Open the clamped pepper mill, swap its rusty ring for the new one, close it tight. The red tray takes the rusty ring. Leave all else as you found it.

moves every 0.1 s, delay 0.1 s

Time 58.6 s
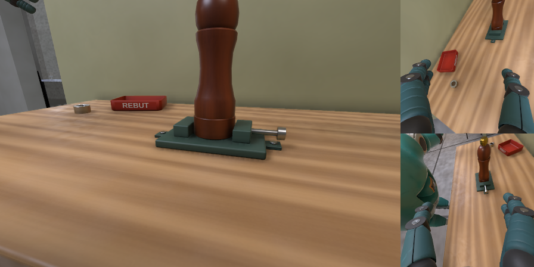C518 R563469284420558512526517595126t500425646i512574647m488574647e638480224 L420474338576558529507537407126t500575645i512426647m488426647e369494268 E516518

hold
R500498500 L500498500
R500493500e500494500 L500493500e500494500
R500486499e499487499 L500486499e501488500
R500480499501500500500e499480499 L500480499501500500500e501482500
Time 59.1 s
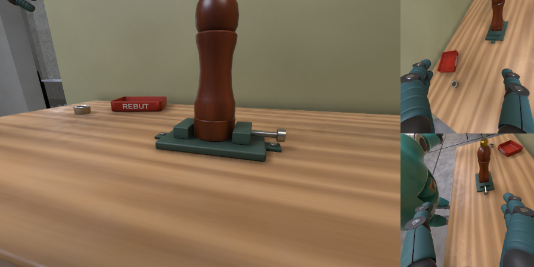C518 R563469284420558512526517595126t500425646i512574647m488574647e638480224 L420473338576558529507537408126t500575645i512426647m488426647e369494268 E516518

R500476500e499477500 L500475500e500478501
R500475500e499477501 L500474500e500476502
R500474499e498477501 L500474500e500476501
R500476499e498477500 L500477500e500477499
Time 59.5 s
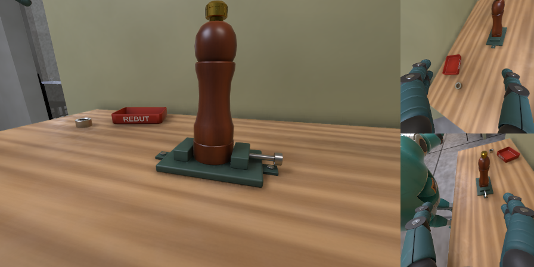C518 R563467283420558512526516595126t500425646i512574647m488574647e637480223 L419471336576557530508538408126t500575645i512426647m488426647e368494268 E516518

R499478500501500500500e498478499 L500478499501500500500e500479498
R499479500e498479499 L500478499e500479498
R500480499e498479498 L500480500e500479498
R500481499e497480497 L499481500e500480498
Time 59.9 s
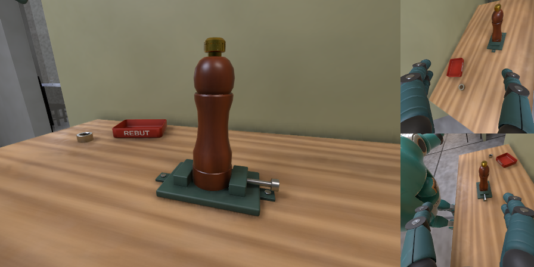C518 R563467281420558512526516595126t500425646i512574647m488574647e636480221 L419471335577557530508539408126t500575645i512426647m488426647e368494266 E516518

R500480500500500499500e497479498 L499481499e500480497
R500479500e496479498 L500479499e500478497
R500479499e496479497 L500479500e500477496
R500481499e495479495 L500480500e500477496
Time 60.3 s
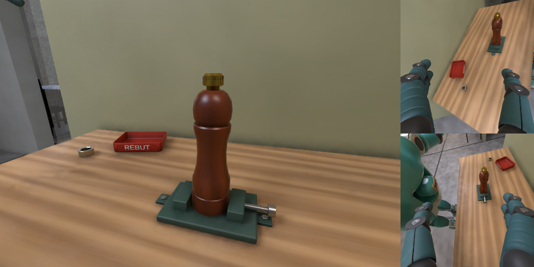C518 R562469280420559512526515595126t500425646i512574647m488574647e634482219 L418473333577557530508539408126t500575645i512426647m488426647e368496264 E516518

R500481500e494479495 L500481500500500500500e500477496
R500482501e493480496 L501482500e501478495
R500487502e492484495 L501488501499500500500e501480495
R501495502499500500500e492489495 L500495502e502485495
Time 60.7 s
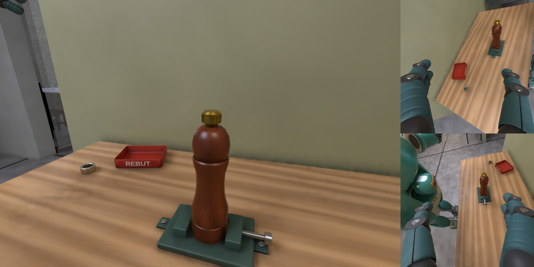C518 R562473278420559512526515595126t500425646i512574647m488574647e631485216 L418477332577556530508539408126t500575645i512426647m488426647e368498261 E516518

R501502503498500501500 L500503503498500501500
R500504503
R500502501 L501502501
hold
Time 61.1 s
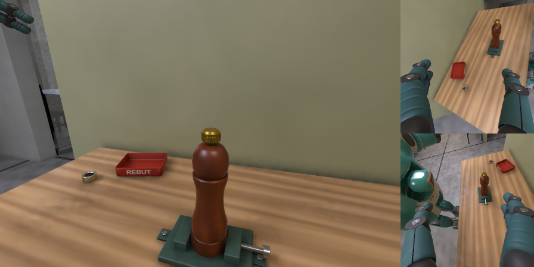C518 R562479280419558511526518595126t500425646i512574647m488574647e629488215 L418483333576558529507536407126t500575645i512426647m488426647e368499260 E516518

hold
hold
B497504497
B492511493
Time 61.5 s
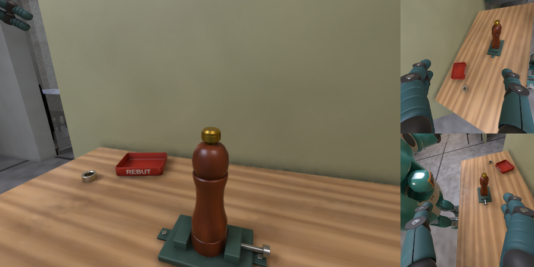C518 R562478279419558511526517595126t500425646i512574647m488574647e629488215 L418482333576558529507537407126t500575645i512426647m488426647e368499260 E516518

B487519489
B482525485
B479529481
B477532479
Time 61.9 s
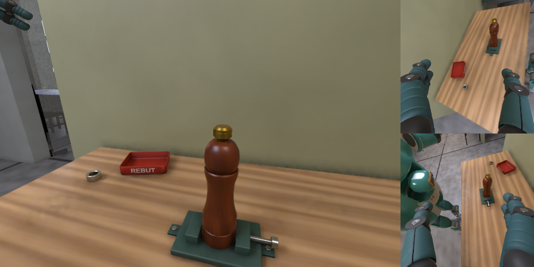C518 R562478279419558511526517595126t500425646i512574647m488574647e631488217 L418482333576558529507537407126t500575645i512426647m488426647e369499260 E516518

L500499500 B477533479
B477532481
B480528483
B483523485
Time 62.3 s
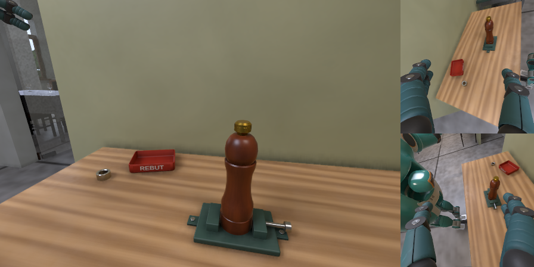C518 R562478279419558511526517595126t500425646i512574647m488574647e631488217 L418482333576558529507537407126t500575645i512426647m488426647e370499260 E516518

B488517489
B493510494
hold
hold
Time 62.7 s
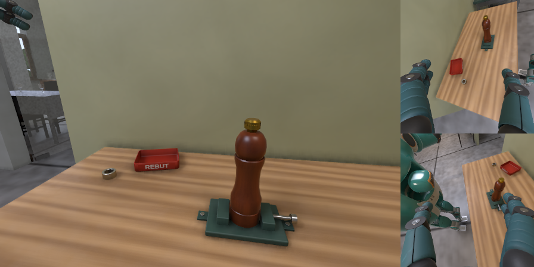C518 R562478279420558512526517595126t500425646i512574647m488574647e630488215 L418482333576558529507537407126t500575645i512426647m488426647e369499260 E516518

hold
hold
hold
hold
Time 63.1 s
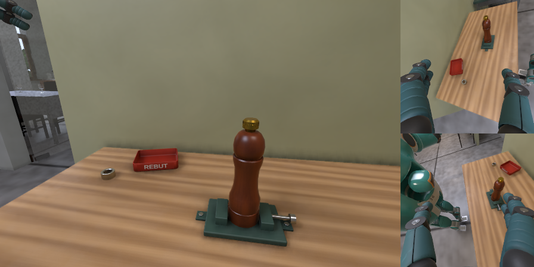C518 R562478279419558511526517595126t500425646i512574647m488574647e629487215 L418482333576558529507537407126t500575645i512426647m488426647e368499260 E516518

hold
hold
L500500500 E503501
E510503
E515504
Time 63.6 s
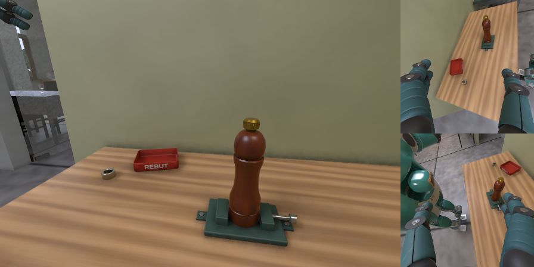C518 R562478279419558512526517595126t500425646i512574647m488574647e629487215 L419482333576558529507537407126t500575645i512426647m488426647e368499260 E516518

E513504
hold
R500500500
hold
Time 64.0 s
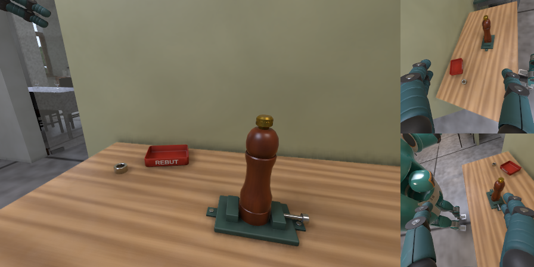C519 R565477276420558516531517594126t500425646i512574647m488574647e628487208 L424482337578558525502537407126t500575645i512426647m488426647e370498267 E519519

hold
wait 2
R497506503500502499500t500504500i500496500m500496500 L504501500501503500500t500496500i500504500m500504500
R494514506500505498500t500512500i500488500m500488500 L508502499503506501500t500488500i500512500m500512500
R490522510500508497500 L512503499505510502500t500488500i500512500m500512500
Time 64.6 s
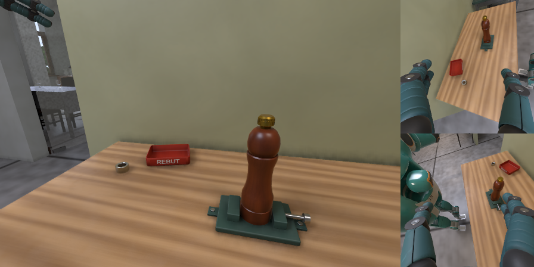C519 R564479276421559518533517593126t500428646i512571647m488571647e628487208 L426482337578558523499538408126t500573646i512429647m488429647e370498268 E520519

R488528513500511497500t500510499i500490499m500490499 L516503499506512502500t500490500i500511500m500511500
R485533515500513496500t500507499i500490499m500490499 L519504499507514502500t500493500i500511500m500511500
R483536517500514495500t500506500i500489500m500489500 L521505499508516502500t500494500i500511500m500511500
R482538518500514495500t500506500i500488500m500488500 L521505499508517503500t500495500i500511500m500511500
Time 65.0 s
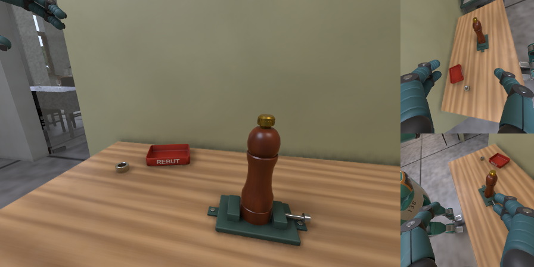C519 R559492283429563530549515586098t500441645i512556646m488556646e628490205 L433484337580559514481547414098t500559646i512444647m488444647e373499272 E520519

R483538518500514495500t500506500i500494500m500494500 L521505499508516503500t500494500i500511500m500511500
R483538517500515495500t500508500i500495500m500495500 L522505499508516502500t500493500i500511500m500511500
R482537517500515495500t500508500i500496500m500496500 L522505498508516502500t500492500i500511500m500511500
R482538518500514495500t500501500i500499500m500499500 L521504498508516503500t500491500i500512500m500512500e509493513
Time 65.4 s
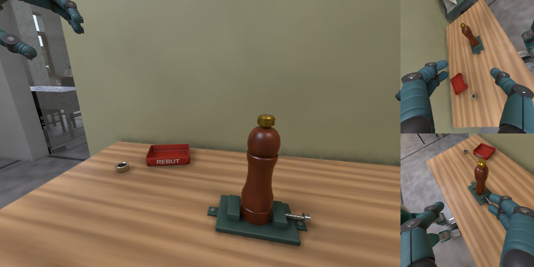C519 R551509291441568544567511573082t500449645i512547646m488547646e627494208 L442486336579561501459555427078t500552646i512457647m488457647e378499279 E520519

R482538518500514495500t500506500i500491500m500491500 L521505499508517503500t500491500i500505500m500505500e507489512
R483538518501515495500t500501500i500498500m500498500 L521505499508517503500t500491500i500505500m500505500e510491513
R483537518501514494500t500504500 L522505498508516502500t500491500i500503500m500503500e511492513
R484534517500513495500t500509500i500495500m500495500 L522504498508516502500t500500499i500502500m500502500e510490513
